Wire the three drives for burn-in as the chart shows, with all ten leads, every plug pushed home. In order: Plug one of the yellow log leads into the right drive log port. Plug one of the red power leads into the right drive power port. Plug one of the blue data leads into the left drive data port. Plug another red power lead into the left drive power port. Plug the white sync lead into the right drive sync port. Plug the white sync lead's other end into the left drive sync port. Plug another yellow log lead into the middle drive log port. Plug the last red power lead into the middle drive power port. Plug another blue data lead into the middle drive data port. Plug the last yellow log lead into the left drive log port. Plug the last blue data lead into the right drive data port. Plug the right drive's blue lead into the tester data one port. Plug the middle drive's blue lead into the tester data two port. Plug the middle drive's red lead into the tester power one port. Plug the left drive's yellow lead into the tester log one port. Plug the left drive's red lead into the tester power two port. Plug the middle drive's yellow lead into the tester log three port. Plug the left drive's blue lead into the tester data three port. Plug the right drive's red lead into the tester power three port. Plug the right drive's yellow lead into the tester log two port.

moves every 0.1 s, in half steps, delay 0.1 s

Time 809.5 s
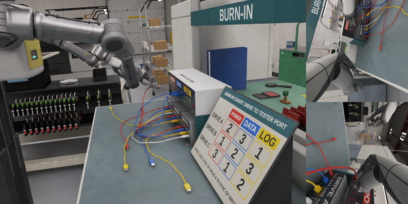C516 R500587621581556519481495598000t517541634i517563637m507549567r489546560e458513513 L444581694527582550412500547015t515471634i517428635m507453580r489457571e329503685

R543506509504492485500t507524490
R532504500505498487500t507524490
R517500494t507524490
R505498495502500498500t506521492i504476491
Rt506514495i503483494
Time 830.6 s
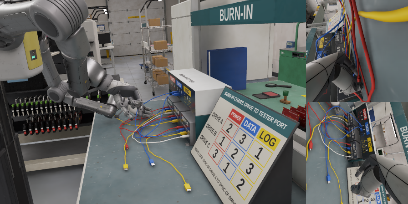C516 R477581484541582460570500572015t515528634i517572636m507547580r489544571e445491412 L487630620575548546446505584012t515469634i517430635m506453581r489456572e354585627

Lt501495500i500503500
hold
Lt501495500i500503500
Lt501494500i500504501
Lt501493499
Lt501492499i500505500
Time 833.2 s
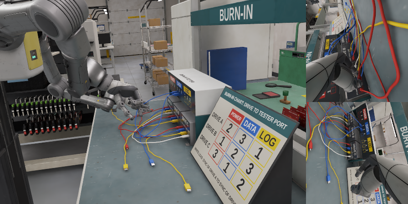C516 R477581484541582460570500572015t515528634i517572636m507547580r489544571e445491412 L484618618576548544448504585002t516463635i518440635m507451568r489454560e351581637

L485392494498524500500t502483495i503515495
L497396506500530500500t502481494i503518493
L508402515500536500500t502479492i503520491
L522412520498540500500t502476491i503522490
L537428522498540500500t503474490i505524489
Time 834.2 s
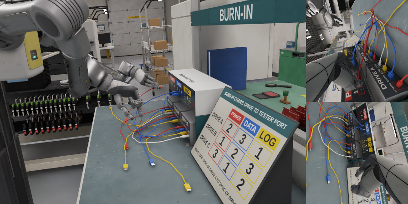C516 R477581484541582460570500572015t515528634i517572636m507547580r489544571e445491412 L501588622588548506491505599001t516463635i517440635m507451567r489454560e377537674

L535498504500502500500t503474490i505523489
L516496502t503474490
Lt501481494i503517493
L498498500t501487496i502510496
Lt501487496
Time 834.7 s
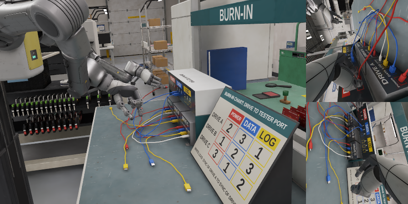C516 R477581484541582460570500572015t515528634i517572636m507547580r489544571e444491412 L508588623588548505492505600001t516463635i517440635m507451567r489454560e385536672

Lt501487496i502511496
Lt501487496
Lt501487496
Lt501487496
Lt501488496
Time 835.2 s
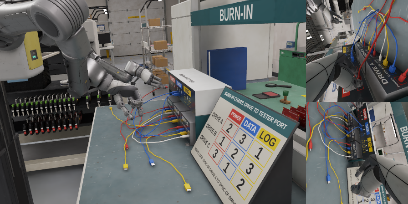C516 R477581484541582460570500572015t515528634i517572636m507547580r489544571e444491412 L508588623588548505492505600001t516463635i518439635m507451567r489454560e385536672

Lt501487496i502512496
L500498498t501486496i502513495
L506496499500498502500t501486496
L508496499t501486496
L508496499t501486496
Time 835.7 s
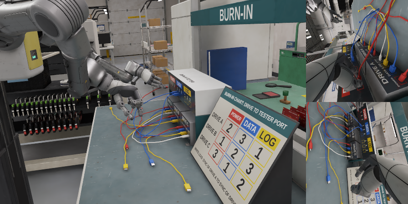C516 R477581484541582460570500572015t515528634i517572636m507547580r489544571e444491412 L509588624587549505491505599002t516463635i518440635m507451567r489454560e386535672

L506498497t501486496
L506496499t501486496
L506496501t501485496
L506498501t501485496
L506498499t501485496
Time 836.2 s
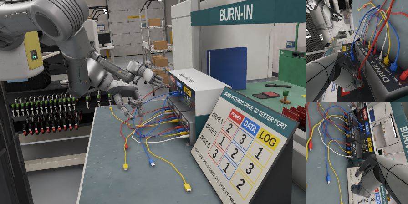C516 R477581484541582460570500572015t515528634i517572636m507547580r489544571e444491412 L512588624587549505491505599002t516463635i518440635m507451567r489454560e388535671

L504498500500498500500t500486495
L504498500t501484495i503514495
L502498500t501481493i503517493
Lt501478492i503520492
Lt502476491i503522490
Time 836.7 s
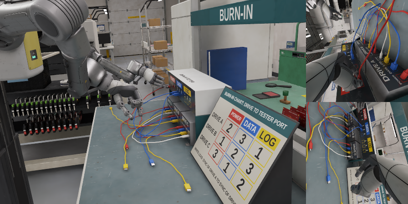C516 R477581484541582460570500572015t515528634i517572636m507547580r489544571e445491412 L512588624587549506490505599001t516463635i518440635m507451567r489454560e389535671

Lt502473489i505525488
Lt502471488i505527487
L502498502t504462482i507535480
L506498501t504461481i508536479
L510498501t504461481
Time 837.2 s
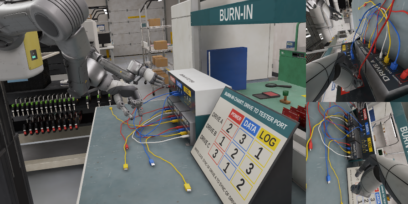C516 R477581484541582460570500572015t515528634i517572636m507547580r489544571e445491412 L512588624587549506490505599000t516462635i518440635m507451567r489454560e389535671

L512498503t504462481
L515496504t504462481
L517496504t504462481
Lt504462481
Lt504463482
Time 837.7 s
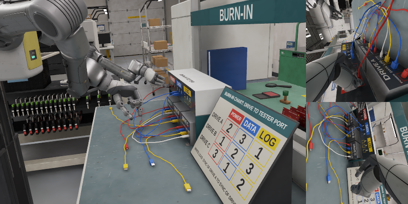C516 R477581484541582460570500572015t515528634i517572636m507547580r489544571e445491412 L514587624587549506491505599000t517461634i517440635m507451567r489454560e391534670

Lt504463482
Lt504463482
Lt503463482
Lt505461480
Lt505461480
L515500504t505460479
Lt505460479i508537478
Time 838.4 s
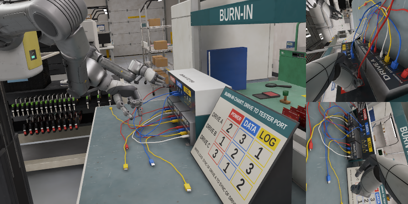C516 R477581484541582460570500572015t515528634i517572636m507547580r489544571e445491412 L514587624587549506491505599000t517461634i517440635m507451567r489454560e391534670

Lt505460479
Lt505460479
L508498501t505460479
L510500499t505460479
Lt505460479
L508502501t506460479
Lt506460479
L508500501t506460479
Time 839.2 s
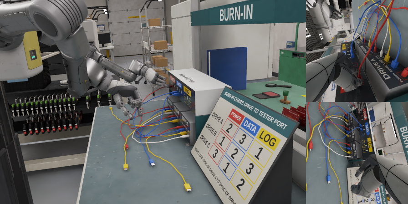C516 R477581484541582460570500572015t515528634i517572636m507547580r489544571e445491412 L514588624587549506491505599000t517461634i518440635m507451567r489454560e391535670

Lt506460479
Lt506460479
Lt506460479
Lt506460479
Lt506460479
Lt506460479
Lt506460479
L506500501t506460479
L502500500t506460479
L498500500t506460479
L496500498t506460479
Lt506460479
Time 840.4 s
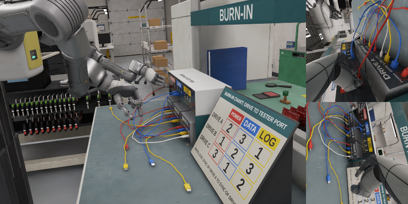C516 R477581484541582460570500572015t515528634i517572636m507547580r489544571e445491412 L514588624587549506490505599000t517461634i518440635m507451567r489454560e391535670

L498500500t505464482i507534481
Lt502482494i503516494
Lt500501500i500501500
Li500499500
hold
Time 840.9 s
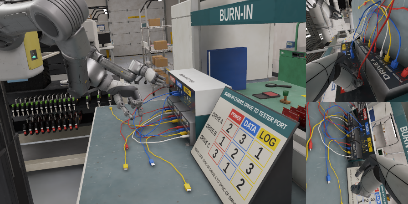C516 R477581484541582460570500572015t515528634i517572636m507547580r489544571e445491412 L514588624587549506490505599002t516463635i518438636m507451567r489454560e390535670

Lt500500499i500500499
Lt500501499i500499499
Lt499505499i499495499m500500502r500501502
Lt499505500i499494500r500501505
Lt500503500m500502507r500501506
L498496498t500500501i499499501m500502509r500501506
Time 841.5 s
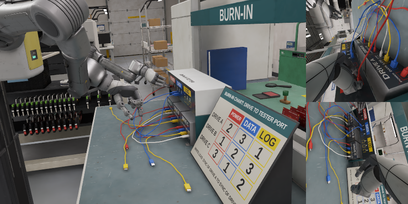C516 R477581484541582460570500572015t515528634i517572636m507547580r489544571e445491412 L514588624587549506490505599009t516467634i517433635m507451569r489455562e390535670

L492486497r500501505
L481472496m500499504r500501505
L465458494m500500502
L453450491m500500502
L451450492m500500502
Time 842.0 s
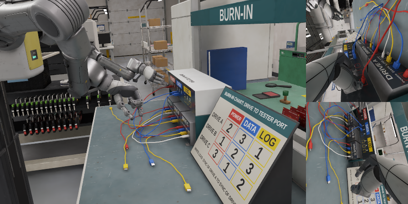C516 R477581484541582460570500572015t515528634i517572636m507547580r489544571e444491412 L510582624587549506490505599009t516467635i516432636m507453578r489456571e385530675

L457460493m500500502
L473474495
hold
hold
hold
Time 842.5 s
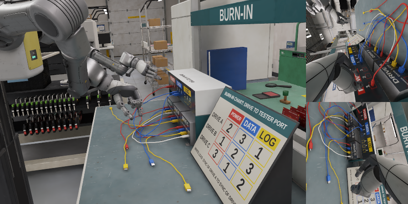C516 R477581484541582460570500572015t515528634i517572636m507547580r489544571e444491412 L502575622587549506490505599008t516467635i516432636m507453580r489456571e381526678

R525504503500502500500e512494515 L478496505498496502500t500499500
R551510506500506498500e523492527 L455496509496490504500t500502500i500497500
R563512509500508498500 L434498518497484506500t499504500i500495500
R555516510500510500500 L418498524495480509500
R518530502500516500500 L409498529493474511500
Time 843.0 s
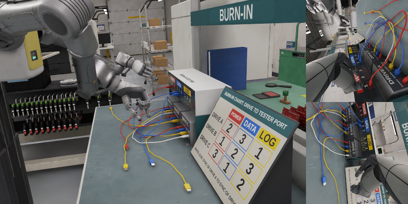C516 R486584485540582459572500569015t515528634i517572636m507547580r489544571e448490416 L495575625585552511484506598011t515469635i516430636m507453580r489456571e373527680

R475546495500524498500 L407498531493472511500
R444560486500530498500 L416500536493470513500
R430566486500532498500e512582533 L430504540493468513500
R420568483498534498500e508586535 L445506545494466515500
R418568483498534498500e502588530 L455508548494466515500
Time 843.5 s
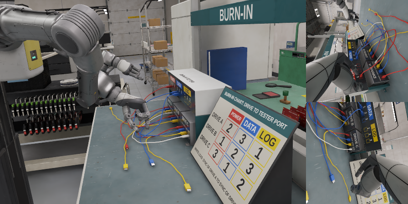C516 R478598484529582450587499549015t515528634i517572636m507547580r489544571e452509424 L471576636572563529456509589015t515471635i516427636m507453580r489456571e348525683

R434566488498534500500 L459508549494466515500
R459560491498532500500 L459508549493466513500
R475552493498526498500 L461506549493466513500
R481544494498520498500 L461506549494466515500
R485532494498516500500e496532519 L461506547494468515500
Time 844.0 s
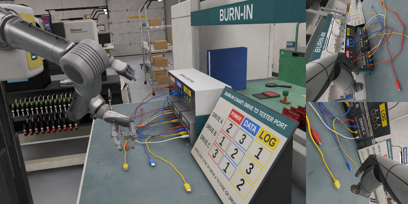C516 R465613481515581443597500525015t515528634i517572636m507547580r489544571e450525429 L461578649554573542432508573015t515471635i516427636m507453580r489456571e341523683

R489522495500512500500e499518512 L463508545494468515500
R494512497 L468506540495472513500
R496504498500502500500 L472504534497476510500
L477502525497482508500
R500498498 L482500518499486506500
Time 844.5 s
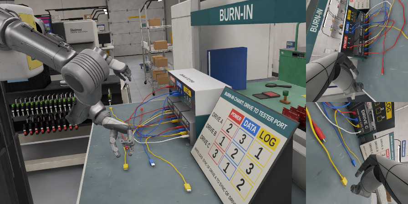C516 R463618480510581442599500516015t515528634i517572636m507547580r489544571e449530432 L451581660533581549415502553015t515471635i516427636m507453580r489456571e337517684

L491498509
hold
L498498498
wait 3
R500500496
L500496496
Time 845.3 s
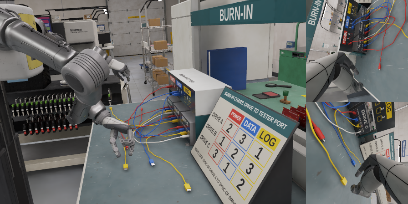C516 R463618480510581442599500516015t515528634i517572636m507547580r489544571e449530432 L449581663528582550412500548015t515471635i516427636m507453580r489456571e336515684

hold
R500498498 L498498496
hold
hold
R498516496502502500500
R498532496
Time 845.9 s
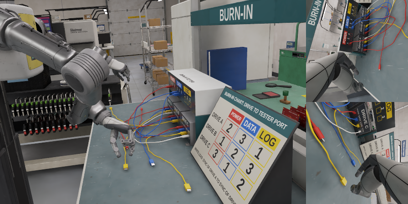C516 R463618480510581442599500516015t515528634i517572636m507547580r489544571e449530432 L449581663528582550412500548015t515471635i516427636m507453580r489456571e336515684

R498540496500502500500
R498540498500502500500
R498534498502502500500e497518512
R498526498
R500514498
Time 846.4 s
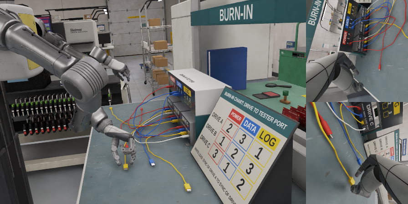C516 R463627480508581442599500514015t515528634i517572636m507547580r489544571e448536434 L449581663528582550412500548015t515471635i516427636m507453580r489456571e336515685

R498506498
hold
Rt501503500i500498500
Rt501506500i500495500
hold
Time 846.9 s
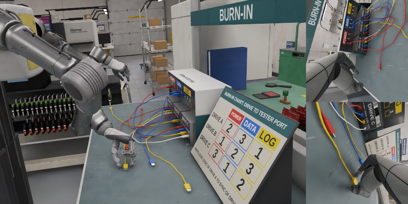C516 R463629480509581442599499514014t515530634i516572636m507547580r489544571e447537434 L449581663528582550412500548015t515471635i516427636m507453580r489456571e337515685

Rt501505500i501494500
Rt501505500i501493500
Rt501505500i501493500
Rt501505500i501491499
Rt501505500i502490499
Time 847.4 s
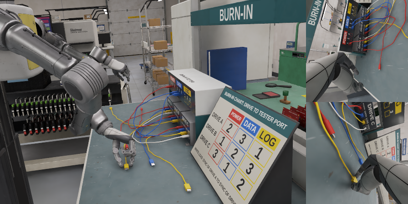C516 R464629480509581442599499514006t516536635i516568637m507547580r489544571e448537434 L449581663528582550412500548015t515471635i516427636m507453580r489456571e337515685

Rt500505499i501491498
Rt501514495i503483494m500500497r500500498
Rt503522491i505475489r500500497
Rt503526489i505473488m500500496r500500497
Rt502525490i504473488m500500497r500500497
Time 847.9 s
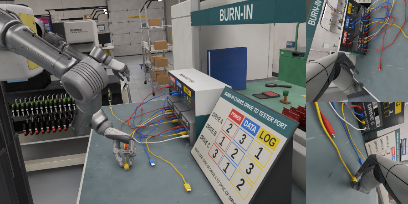C516 R464629480509581442599499514003t516537634i517565636m507548578r489544569e448537434 L449581663528582550412500548015t515471635i516427636m507453580r489456571e337515685

Rt503524491m500500497r500500497
Rt503524491m500500497r500500497
Rt503524491m500500497r500500497
Rt503524491m500500497r500501497
R496504498t503524491m500500497r500501497
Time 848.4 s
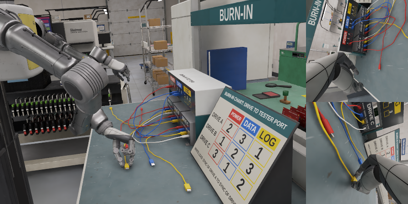C516 R464629480509581442599499514002t516538634i519565636m507548572r489544564e448536434 L449581663528582550412500548015t515471635i516427636m507453580r489456571e337516684

R496498498t504524491m500500497r500501497
R496490500t504524491m500500497r500501498
R495470507500494502500
R494450515500488500500t504517494i500480493m500501498r500502499
R493428523500484500500t503511497i498486496e520456500
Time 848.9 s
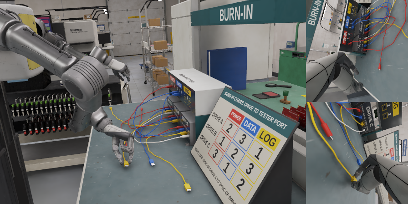C516 R463625481510581442599500517002t516538634i520564636m507548569r489545561e448535434 L449581663528582550412500548015t515471635i516427636m507453580r489456571e336515685

R496412533500478500500t504514495i500483494e527444503
R509410543500472500500t504517494i502481493e529438509
R526418551500466500500t504520493i503479492e530434513
R537438558500462500500t505522492i503477491e528438517
R541456558500462500500t505525491i504475490e524446519
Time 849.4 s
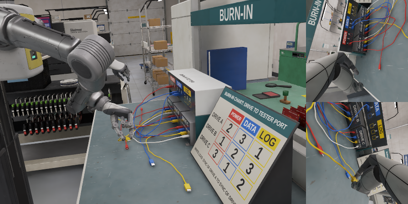C516 R467604492524581447591499541003t516537634i517564636m507549568r489547560e454521434 L449581663528582550412500548015t515471635i516427636m507453580r489456571e336515684

R537466556500462500500t506526490i505474489e520452516
R530468553502460500500e516452512
R526470551502460500500t505525490e513452511
R524472552502462500500
R528472553502462500500
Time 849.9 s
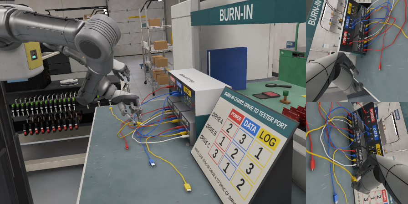C516 R477595508541581458572500570003t516537634i517564636m507549568r489547560e459508439 L449581663528582550412500548015t515471635i516427636m507453580r489456571e336515685

R534472552502460500500
R541470554502460500500e507454505
R541470554502460500500e507454511
R541470554502460500500e505458507
R540470552502460500500e505460507
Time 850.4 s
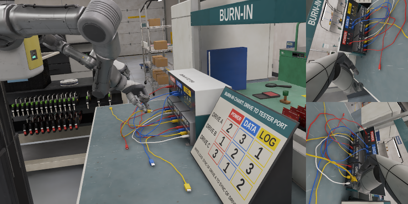C516 R487588524554581475542499591003t516537634i517564636m507549568r489547560e462497442 L449581663528582550412500548015t515471635i516427636m507453580r489456571e336515684

R540470552502462502500
R542472551502462502500
R548484551504460502500
R558496550504460500500
R567512542502462500500
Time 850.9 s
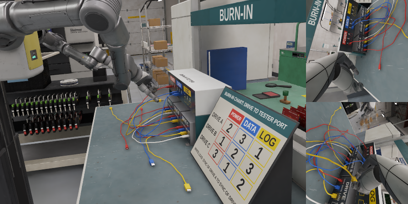C516 R499582539559581496508499600003t516537634i517564636m507549568r489547560e463489445 L449581663528582550412500548015t515471635i516427636m507453580r489456571e336515684

R573522538502466500500
R572520528502474502500
R565514519502484502500
R550506510502492500500
R535500504
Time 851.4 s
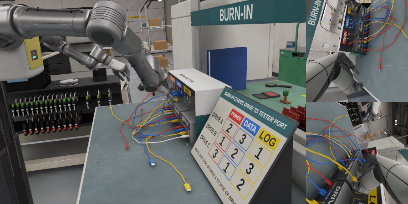C516 R518586549558581510485498599003t516537634i517564636m507549568r489547560e464500450 L449581663528582550412500548015t515471635i516427636m507453580r489456571e336515685

R518498500
Rt505522492i504477491
Rt505514496i503484495
Rt504512497i502487496
Rt505513496
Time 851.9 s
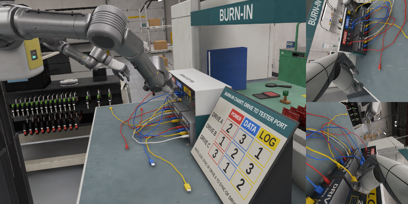C516 R521586549558581511484498599003t516537634i517565636m507549568r489547560e464502451 L449581663528582550412500548015t515471635i516427636m507453580r489456571e336515685

Rt505513496
Rt505513496
Rt505513496
Rt505513496
Rt505513496
R500498498t505514496i502486496
R504500500t505515495i502485495
R510500501502498500500t505515495
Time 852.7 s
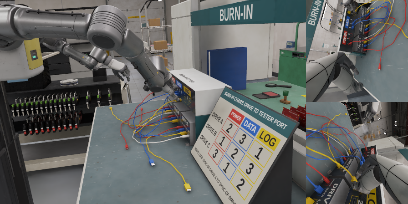C516 R521586549558581511485498599003t516537634i517565637m507549568r489547560e464502451 L449581663528582550412500548015t515471635i516427636m507453580r489456571e336515685

R510500501t505514496
R508498501t505514496
R504498500t505514496
R504498500t505515495
R506498497t505515495
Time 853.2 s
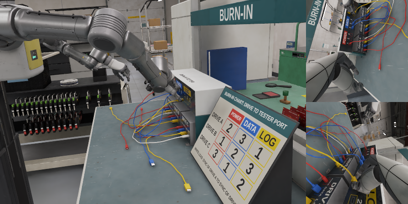C516 R524587550558581512484497599003t516537634i517565637m507549568r489547560e464504452 L449581663528582550412500548015t515471635i516427636m507453580r489456571e336515684

R506498497t505515495
R506498497t505517494i503481493
Rt505520493i504478492
Rt505522492i504476491
Rt506525490i505474489
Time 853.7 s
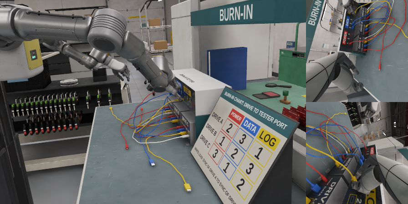C516 R524587550558581512484497599003t516538634i517565636m507549568r489547560e464504452 L449581663528582550412500548015t515471635i516427636m507453580r489456571e336515684

Rt507532486i507467485
R506500497t507537482i508462480
R512500497502498500500t507538481i508461479
R514500496502496500500
R518500498
